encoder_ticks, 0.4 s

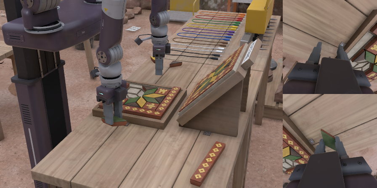R joints 11 52 16 122 2 -10 1, 328 -243 81, 0 -1 -100, -24 -97 1, 33. L joints 5 25 65 91 -28 -1 41, 317 207 66, 0 -1 -100, 30 -95 1, 49. Torso joints 849. Base. Camera 847 -1184 711, -36 81 -45, 92 39 -3
2173,2639,2231,3437,2071,1932,2062,33,2101,2335,2782,3086,1731,2036,2511,49,849,0,0,2048

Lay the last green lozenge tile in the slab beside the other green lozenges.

1883,2630,2262,3463,2032,1884,2545,23,2320,2402,2709,3073,1703,2056,2451,49,849,0,0,2048
